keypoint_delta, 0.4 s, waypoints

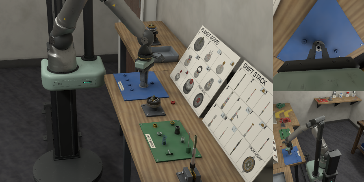R 61 845 1761, 0 100 0, -47 0 -88, 19. Base. Camera 865, 1 45 89, 100 -3 0

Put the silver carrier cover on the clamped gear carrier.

R500485499490500483508500516 B500500500
